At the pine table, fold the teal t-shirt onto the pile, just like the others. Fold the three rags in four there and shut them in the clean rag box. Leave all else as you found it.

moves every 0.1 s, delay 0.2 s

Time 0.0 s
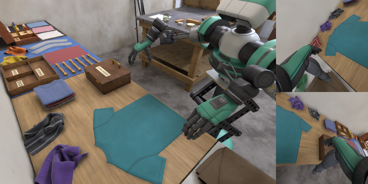C539 R503606450500600500404500472096t515488623i521606624m504606625r487607622l472604602e550599530 L554604333500600500596500528096t515512623i521394624m504394625r487393622l472396602e648599323

hold
B502499503
B507495512
B515490524
B523485536
B529481545
B534478553
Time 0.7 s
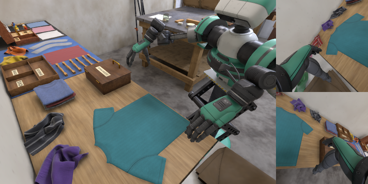C539 R500605445499600500406500467096t515488623i521606624m504606625r487607622l472604602e544599528 L555604330500600500594500533096t515512623i521394624m504394625r487393622l472396602e649599325

L499500500 B538476559
B539476562
B539476562
B537477559
B535478554
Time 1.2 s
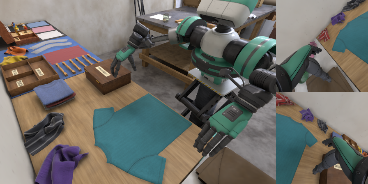C539 R481606421500600500414500448096t515488623i521606624m504606625r487607622l472604602e510599512 L559604320500600500586500552096t515512623i521394624m504394625r487393622l472396602e653599334

B530481547
B524485538
B516489527
B508494514
hold
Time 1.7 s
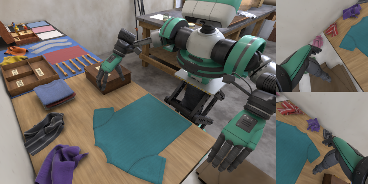C539 R470607398500600500425500434096t515488623i521606624m504606625r487607622l472604602e481599491 L564604312501600500575500566096t515512623i521394624m504394625r487393622l472396602e655599343

hold
hold
hold
hold
hold
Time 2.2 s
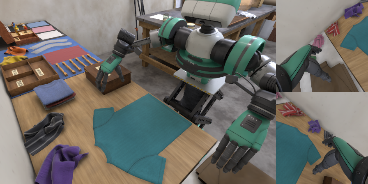C539 R470606396500600500426500433096t515488623i521606624m504606625r487607622l472604602e477599488 L566604312500600500574500567096t515512623i521394624m504394625r487393622l472396602e655599344

hold
hold
hold
R501501499500500499500
R503502498499500497500
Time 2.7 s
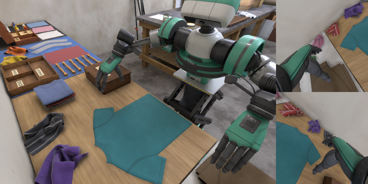C539 R470606396500600500426500433096t515488623i521606624m504606625r487607622l472604602e477599488 L566604312500600500574500567096t515512623i521394624m504394625r487393622l472396602e655599344

R506503497498499496500e500500502
R508503496497499494500e500499503
R510504496497499492500e500499503
R513505495496499490500e500499504
R516505493495499488500e500499505
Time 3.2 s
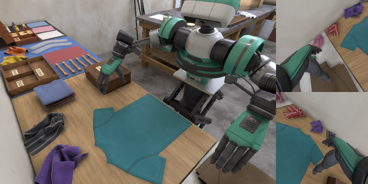C539 R472607395506600498426503432096t515488623i521606624m504606625r487607622l472604602e477599488 L566604312500600500574500567096t515512623i521394624m504394625r487393622l472396602e655599344

R518504492495499485500e500499505
R521504492494499483500e500500505
R523503492494500480500e500500506
R525501493494501478500e500500507
R526497493493502476500e500499507
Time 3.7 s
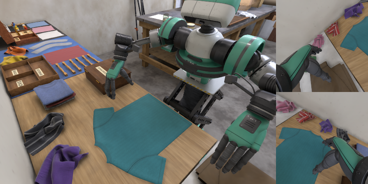C539 R483610391533594489431516430096t515488623i521606624m504606625r487607622l472604602e477599491 L566604312500600500574500567096t515512623i521394624m504394625r487393622l472396602e655599344

R527494493493503473500e500500508
R527490492494505470500e501499508
R525486492494506468500e501499508
R523481493494508466500e501499509
R519477493496509463500e501500510
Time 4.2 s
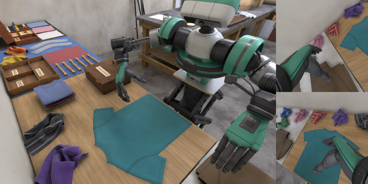C539 R499606386572566478441541431096t515488623i521606624m504606625r487607622l472604602e477599494 L566604312500600500574500567096t515512623i521394624m504394625r487393622l472396602e655599344

R513471493497510460500e501498509
R507468492498512458500e501499510
R499466493499514456500e501499511
R489464493500514454500e502499511
R478464493501515452500e502498511
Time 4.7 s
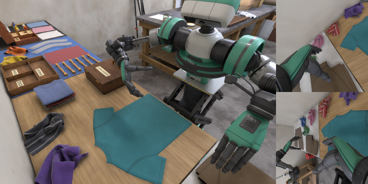C539 R508589382592503460470572437096t515488623i521606624m504606625r487607622l472604602e478598499 L566604312500600500574500567096t515512623i521394624m504394625r487393622l472396602e655599344

R468467493502516450500e502498511
R458473494504517448500e502499512
R448479496505517446500e503498512
R439488499505518445500e503498512
R434498503505518444500e503498512
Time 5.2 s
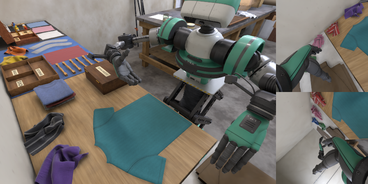C539 R490570377546439436526578444096t515488623i521606624m504606625r487607622l472604602e478597505 L566604312500600500574500567096t515512623i521394624m504394625r487393622l472396602e655599344

R431507507505519444500e503498512
R431511511504520448500e503496511
R435512515503522454500e503495510
R441511519504525462500e502495509
R451510522507525470500e502495509
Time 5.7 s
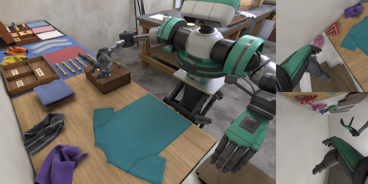C539 R451571378458445428565536434096t515488623i521606624m504606625r487607622l472604602e480595511 L566604312500600500574500567096t515512623i521394624m504394625r487393622l472396602e655599344

R463512524512523475500e501493507
R477516525517518477500e501492506
R492521526520513478500e502493508
R507525526522507478500e502492507
R520525525524501478500e501492505
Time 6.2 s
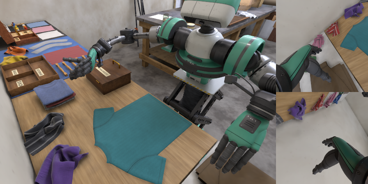C539 R428579389416487447550522416096t515488623i521606624m504606625r487607622l472604602e480591515 L566604312500600500574500567096t515512623i521394624m504394625r487393622l472396602e655599344

R531522526525495479500e501493505
R542520527526489480500e501494504
R550515529525484481500e502494505
R556509531524480482500
R558504534522476483500
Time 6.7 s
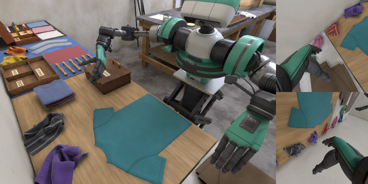C539 R443595405425545452565539435096t515488623i521606624m504606625r487607622l472604602e482588519 L566604312500600500574500567096t515512623i521394624m504394625r487393622l472396602e655599344

R557499537520473485500
R554494539519472485500
R545491538517476484500
R519492523514491481500e493506485
R487501497510512482500e489513475
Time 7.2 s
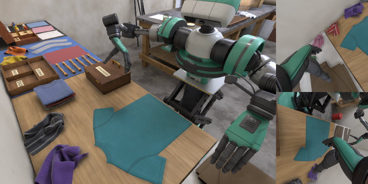C539 R473597425465579450593534488096t515488623i521606624m504606625r487607622l472604602e483584522 L566604312500600500574500567096t515512623i521394624m504394625r487393622l472396602e655599344

R467512477507527484500e488516469
R461518470506533487500e490515470
R463520471506533488500e493514472
R468522473506530489500e495512474
R473523476506528490500e496511477
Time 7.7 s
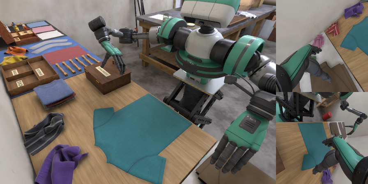C539 R465602420480594472592508462096t515488623i521606624m504606625r487607622l472604602e479590511 L565604311500600500574500567096t515512623i521394624m504394625r487393622l472396602e655599344

R476524478506526491500e497510479
R479523480505523492500e498509481
R482521483505520493500e499507483
R485520486504518494500e500508485
R488518488504515495500
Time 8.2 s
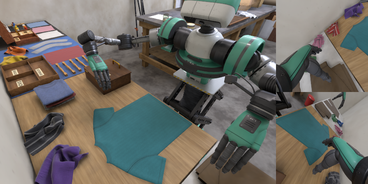C539 R454613410489599489569499428096t515488623i521606624m504606625r487607622l472604602e477595498 L566604312500600500574500567096t515512623i521394624m504394625r487393622l472396602e655599344

R491515490503512496500
R493512492503510497500
R495509494502507498500
R497505496501505498500
R498503498
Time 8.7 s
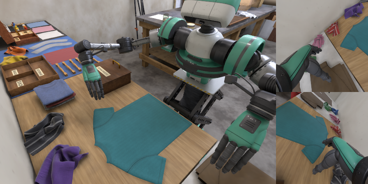C539 R448622404498600499549500413096t515488623i521606624m504606625r487607622l472604602e477598492 L566604312500600500574500567096t515512623i521394624m504394625r487393622l472396602e655599344

hold
hold
hold
Rt500503501i500499500m500499500r500499500l500499500 L497501508500503500500t500498500i500501500m500501500r500502500l500501500
R500500501t500508502i500496501m500497500r500497500l500498501 L494503518500506500500t500492502i500504501m500502500r500504500l500502501
R500501501500499500500t500502501m500499500r500497500 L490506529500510500500t500496501m500501500l500502501
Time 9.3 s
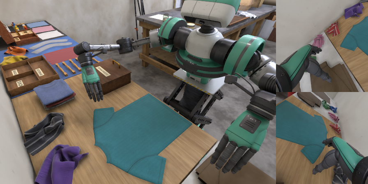C539 R447624403500600500545500411096t515488623i521606624m504606625r487607622l472604602e477599491 L566604312500600500574500567096t515512623i521394624m504394625r487393622l472396602e655599344

R500502501t500511502i500491502m500495500r500496500l500498502 L487507536500513500500t500498501i500504501m500502500r500502500l500500501
R500503500t500499500i500498500m500498500r500498500l500501500 L485508540500515500500t500498500m500501500r500503500l500502502
R500503500500499500500t500503500i500498500r500496500l500496502 L485508540500515500500t500491501i500505501m500502500r500505500l500504502
R501503500t500511502i500495501m500497501 L485509540501514500500t500497500i500503500m500505500l500502501
R501504500t500502499i500497500m500495500r500496500l500497502 L485509540501514500500t500498499i500503499m500505500r500504500l500501500
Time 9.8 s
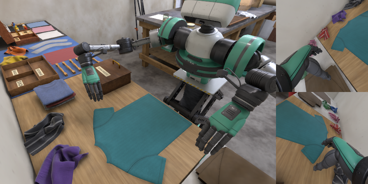C539 R447624403500600500546500411088t515497625i521598626m504602625r488602622l472602604e477599491 L559607327501600499586500551093t515506625i521400626m504396625r488398622l472398604e653602344

R500504501r500497500 L486509540500515501500i500502499m500505500r500503500
R500504501500499500500t500496498i500499499m500496499r500496500l500499501 L486509539500515501500t500497500i500504500m500505500r500505500l500502501
R500504500t500501500i500499500m500499500 L485509539501514500500m500505500l500505503
R500505500t500514501i500493500m500495500r500496500l500497501 L485510539501514500500t500496500i500504500m500505500r500504500l501506503
R500505500500499501500t500503500i500498500 L485510539500514500500t500498500i500501500m500501500r500503500
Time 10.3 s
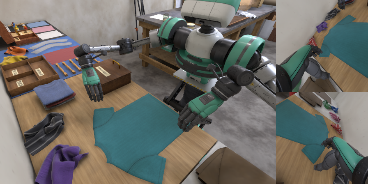C539 R447626403500600500546500411082t515499625i521595626m504597625r488597622l472597606e478600491 L552612345500600499596500529082t515501624i521405625m504402625r488404622l472401605e647606343

R500505500t500509500i500496500r500496500l500498501 L486510539500514500500t500489500i500505500m500503500r500504500l500505502
R500504500500499500500t500497499i500499500m500498500r500498500 L486510539501515501500t500498500i500502500r500502500l500501500
R500505500t500503500i500497500m500498500r500496500l500499500 L486511539501515501500t500496500i500505500m500505500r500505500l500504501
R500505500t501515499i500491500m500494500 L486511539500514500500m500505500
R500506500500499500500t500502500i500497500m500495500r500496500l500497500 L485511538500514500500t500497500i500505500m500505500r500505500l500503500
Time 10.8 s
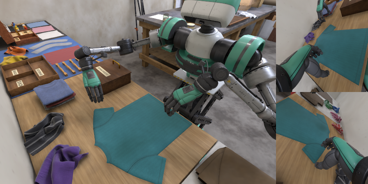C539 R447629403500600500548500412068t515508625i521589626m504592625r488591622l473591609e478601491 L542618368500600500600500500067t515492625i521411625m504409625r488411621l472409609e634613343

R500506500t500499500m500499500r500497500 L485511538501514501500t500497500i500504500m500505500l499500499
R501506500500499500500t499495500i500499500m500498500l499497500 L486511539501514501500t500494500i500503500m500502500r500504500l499501499
R501505500t500502500i500499500m500499500r500497500 L486511539500514500500t501478497i500511499m500506499l499500498
R500505500500499500500t500511499i500495500m500497500r500495500l500497500 L484511541500514500500t500498500i500504500m500504500r500504500l499496498
R500505500t500501500i500498500m500496500r500496500 L483510544500513501500t499503500m500504500
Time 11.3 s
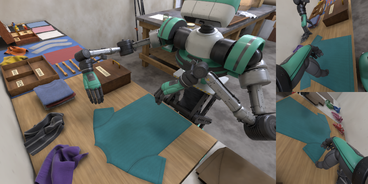C539 R447633403500600500549500413060t515511625i521585626m504587625r488586622l473587609e478602491 L534624389500600500597500474057t515489625i521417625m504416625r488417622l473418611e619620345

R500506500500499500500t500506499i500495499r500496500l500497500 L482510547500513501500t499506501i500500501r500502500l500498499
R499506500t501515498i500490499m500493500 L482510549501513500500t500499500i500501500m500499500r500502500l500505500
R499506500500499500500t499500500i500497500m500496500r500497500l500497500 L481511549501513500500t501491499i500505499m500501500r500504500l500507500
R500507500t500498500i500499500m500499500 L482512546500513501500t500498500i500502500m500505500l500503500
R500508499500499500500t499493501m500497500r500496500l500496500 L484512543500513501500t500499500i500503500m500505500r500504500l500504500
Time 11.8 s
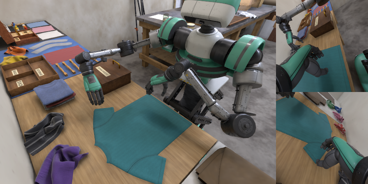C539 R447636403500600500551500414042t516522624i521577625m504581625r488580622l472582609e479603490 L524630412501600500587499451047t515483624i521423626m504420625r488421622l473417609e599625353

R500509499 L486514536501513501500m500505500
R500511499500499500500t500500501i500499500m500498500l500497500 L489517529501513500500t500495499i500503499m499500500r500503500l500504500
R500514500t500502500r500498500 L493521518501511500500t501484497i500508499m500503500
R500517500t501509499i500496500m500499500 L496523510501509501500t500499500i500500501m500500501
R500519500t500500499i500499500m500498500 L498524504501505501500t500493499i500504500m500504500
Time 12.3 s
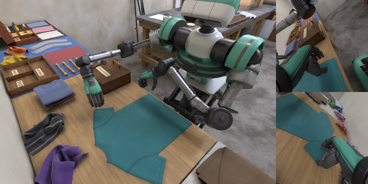C539 R447641403500600500552500415043t515518625i521576625m504576625r488576622l472578609e479604489 L515638433500600500573499431037t515479624i521427625m504426625r488427622l472424609e585626363

R501519500t500498500 L500522501500502500500t499508502i500497501m500502500
R500511500 L500514499i500498500m500501500
hold
R500500500
hold
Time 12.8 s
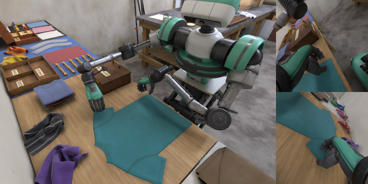C539 R447649403500600500552500415039t515520624i521574625m504575625r488575622l472577609e480607489 L514649436500600500566500425032t515476624i521429626m504428625r488428622l472425609e587629365

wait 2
R499501499 L501502499
R498503498 L502504499
R497505497 L502505499
R497505496 L502504498
R497505496 L502504498
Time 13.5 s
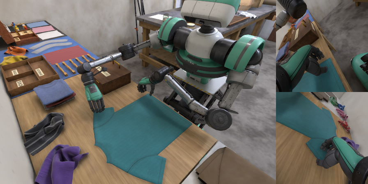C539 R447650402500600500552500415040t515520624i521574625m504575625r488575622l472577609e481608488 L514651436500600500566500425035t515478625i521428625m504428625r488428622l472425609e588630365

R497504497 L502504498
R498502498 L501503499
hold
hold
hold
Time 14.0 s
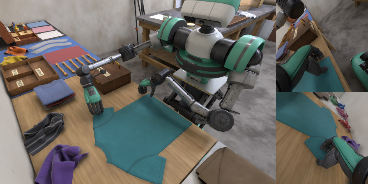C539 R445653401500600500552500415040t515520624i521574625m504575625r488575622l472577609e481608485 L515653435500600500566500425035t515478625i521428625m504428625r488428622l472425609e590630364

R500500500 L500500500
R500502500 L500501500
R501503500 L500503500
R501502500 L501503500
R500502500 L501502500
R500502500 L500502500
R500503500 L500503500
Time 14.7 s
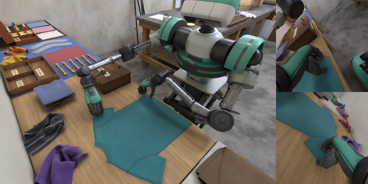C539 R445654400500600500552500415040t515520624i521574625m504575625r488575622l472577609e481608485 L515654435500600500566500425035t515478625i521428625m504428625r488428622l472425609e591631364

R500503500 L500503500
R500503501 L500502500
R500503501 L500502500
Ri500501501 L500503500
Rm499500501 L500503500
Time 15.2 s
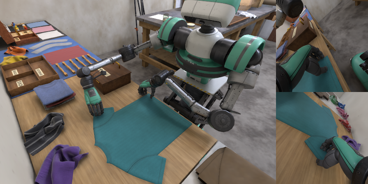C539 R445655400500600500552500415039t515520624i521574625m504574625r488575622l472577609e481609485 L515655435500600500566500425035t515478625i521428625m504428625r488428622l472425609e591631364

L500502500
Rm499501501
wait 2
R500504501500499499500i501502500
R499504501499499498500m500501500 L499502500499500499500
R499503501498500497500 L499503500498500498500t501501500
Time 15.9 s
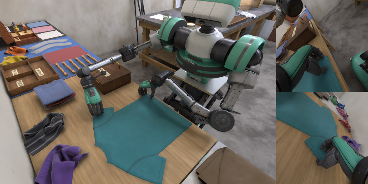C539 R445655400500600499552500415039t515519624i521574626m504574625r488575622l472577609e481609485 L515656435500600500566500425035t514478625i521428625m504428625r488428622l472425609e591631365

R499503501498500497500i500502500 L499502500498500498500t501501499
R500503501498500498500t500505499i500498499m500499500r500495500l500495500 L500502500498500498500t501495499i500502500m500501500r500505500l500505500
R500503500t501516497i499491498m500496499r500494500l500494500 Lt501484497i500508499m500504499r500506500l500507500
Rt502527493i499485497m501493498 Lt502473493i500514497m500507498
Rt503529491i499485497m501492498r500497500l500497500 Lt503471489i500517495m500509497r500503500l500503500
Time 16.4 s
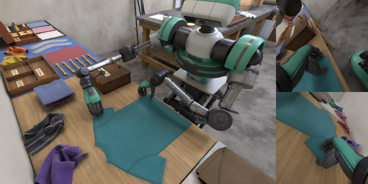C539 R445655401504600496553494415038t515521624i521573625m504574625r488572622l472574609e481609485 L515656435503600497566496425032t515476624i521429625m504429625r488431622l472428609e589630365

Rt503523490i500486496m500491498r500496500l500496500 L500502500t502478491i499513496m500509498r500504500l500504500
R500501501t501508497i500492498m500493499r500495500l500494500 Lt501493498i500506499r500504500l500504500
R500502501t500499502i500496500m500497501r500495500l500495500 L500501501t500499501i500504500m500502501r500504500l500504500
Rt499495503i500497501r500496500l500495500 L500502500t500503502i500503500r500504500l500504500
Rt499493504i500498501r500496500l500496500 Lt499505503i500502500m500499501r500504500l500504500
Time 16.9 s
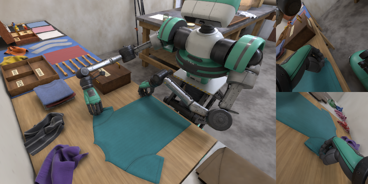C539 R445655400504600496553494415000t517547617i521561623m504563622r488565622l472568609e481610485 L515657435503600496566495425000t517453618i521440623m504440623r488437622l472435609e589631365

R500503501t499494503i500500501m500500501r500496500l500496500 Lt499506503i500501500m500499501r500504500
Rt499495502r500498500l500498500 Lt499505502i500500501r500502500
Rt499492502i500504501m500502501r499502500l500503500 Lt499507502i500497501m500498501r500498500l500498500
Rt499488502i500506501m500504501r500506500l500507500 Lt499510502i500495501m500497501r500494500l500495500
Rt499488502i500507501r500507500l500507500 Lt500510502i500494501m500497501r500494500l500494500
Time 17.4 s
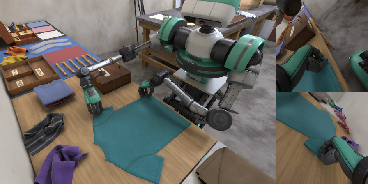C539 R445655400504600495553494415005t516540622i521559624m504562624r488559622l472561609e481610485 L515656435503600497566496425003t516459622i521442624m504439624r488442622l472440609e589631365

Rt499487502i501507501m500504501 Lt500510502i500494502m500497501
R499503500t499487503i501506501m499504502 L500503500t500509502i500495502m500497501
Rt500496502i500501501m500501501r500496500l501495500 Lt500502501i500497501m500499501r500504500l500504500
Rt500505500i500495499m500498500r500494500 L500503500t501493499i500501500m500502500r500506500l500506500
Rt501515496i499490497m500496498 Lt502485496i500505499m500504499
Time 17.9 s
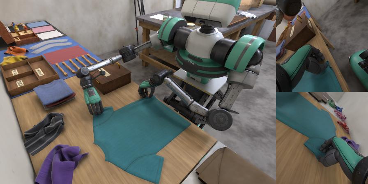C539 R445655400504600495553494415019t515532623i521567625m504566625r488567622l472568609e481609485 L515656435503600497566496425016t515469624i521439625m504437625r488436622l472434609e589630365

Rt501517494i499489497m500495498l500498500 L500502500t502480493i500508497m500505498
R500502500t502521491i499488496m500494498r500498500l500498500 Lt502481492i500510496m500506498r500502500l501502500
Rt502514493m500495499 Lt502483492i500510496m500506498
R500502501t502512495r500498500l500498500 L500502500t502485493m500504499
Rt501509496i500492498m500497500r500498500l500498500 Lt501487494i499510497r500501500l500502500
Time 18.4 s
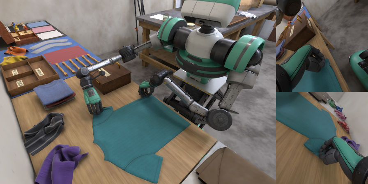C539 R445655400504600495553494415000t516545620i520558623m504560623r488560622l473562609e481609485 L515656435503600497566495425000t516455620i521442624m504443623r488442622l472440609e589631365

Rt501506498i500494498m500498500 Lt501489496r500502500
R500503500t500503499i500495499m500499500r500498500l500498500 Lt500492497i499508498m500501500l500502500
Rt500500501i500497500m500500501 Lt500495499i500506499m500500501r500502500
Rt500497501i500499500m500501501 Lt500499500i500504499m500499501l500501500
Rt500503499i500496499m500499500r500499500l500499500 Lt501492497i500507498m500501500r500502500l500501500
Rt501507498i500494499m500498500r500499500 Lt501491497i499508498m500502500l500502500
Rt502517493i500489496m500495499 Lt502481491i499513495m501505498
Rt504527485i500483493m500492497l500499500 Lt505468480i499521490m501509496
Rt505533480i499479490m501490496r500498500l500498500 Lt506466478i499523489m501510495r500501500l500501500
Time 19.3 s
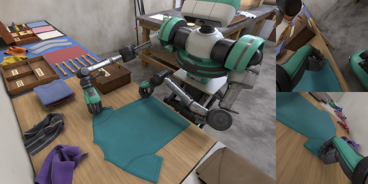C539 R445655400504600495553494415000t516543622i520557624m504558624r488556622l473558609e481610485 L515656435503600497566496425000t516455622i521443625m504445624r488446622l472444609e589630365

Rt505533479i498479490 L500502499t506466477
Rt505532479i497478490m501490496r500498500l500498500 L499502499t507466477r500501500l500501500
R500503501t505532479 Lt506465477i500524488m500510495r500502500
Ri497477489r500498500 Ll500501500
Rt506533478m500489495l500499500 L500503500
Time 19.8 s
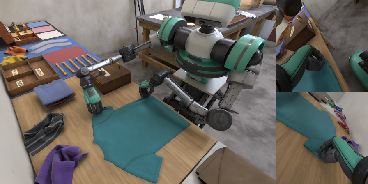C539 R445655400504600495553494415000t516547621i521557625m504556624r488554622l472556609e481610485 L515656435503600497566496425000t515454621i520443625m505446624r488447622l472446609e589630365

Ri498476489 Li499525488
Rr500499500l500499500
Rl500499500
Rt505533478i497476488m502489495r500499500l500499500
hold
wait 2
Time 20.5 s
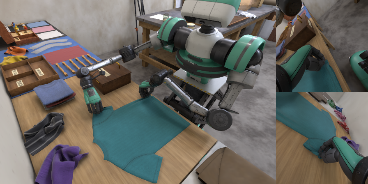C539 R445655400504600495553494415000t516548621i522556625m504555624r488552622l472554609e481609485 L515656435503600497566496425000t516453621i521443625m505448623r488449622l472447609e589630365

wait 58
R500498499 L501501500500500500500
R501492498501500500500 L501499499501500500500
R504484495502500501500 L501497499502500501500
R506478493502500502500 L502494499503500502500
R507477491502500502500 L503493498503500503500t506472481m500509496
